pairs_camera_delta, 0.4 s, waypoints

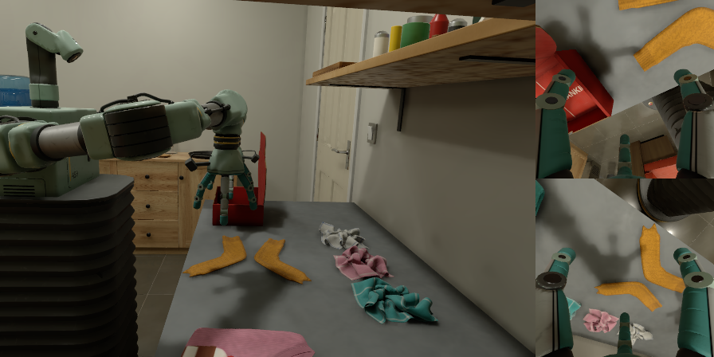R -104 74 889, -4 98 20, -9 -20 98, 142, tips 0 -82 147, 71 41 147, -71 41 147. L -125 37 1228, -4 98 20, 9 20 -98, 142, tips 0 82 147, 71 -41 147, -71 -41 147. Base. Camera 443, 4 -98 -20

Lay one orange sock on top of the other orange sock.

R: position x=+2 y=+3 z=-5 rotation rx=+0.2 ry=+0.1 rz=+0.0 | L: position x=+1 y=+1 z=-5 rotation rx=+0.2 ry=+0.1 rz=+0.0
